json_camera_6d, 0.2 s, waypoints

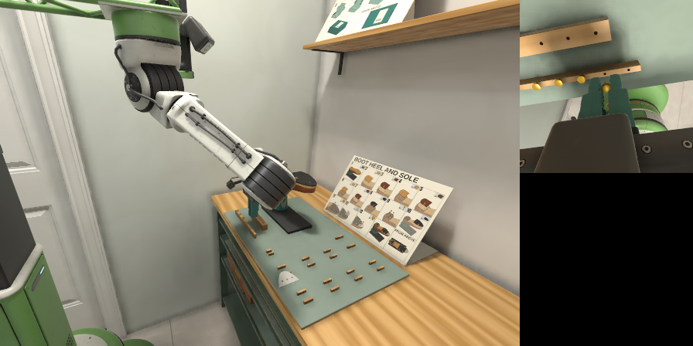R -26 158 931, -2 94 35, 44 32 -84, 10. Base. Camera 1365, 2 -94 -35
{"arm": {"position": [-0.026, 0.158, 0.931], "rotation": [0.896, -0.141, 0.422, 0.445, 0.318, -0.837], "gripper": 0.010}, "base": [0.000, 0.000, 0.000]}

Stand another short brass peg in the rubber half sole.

{"arm": {"position": [-0.001, 0.106, 0.917], "rotation": [0.895, -0.139, 0.423, 0.445, 0.316, -0.838], "gripper": 0.006}, "base": [0.000, 0.000, 0.000]}
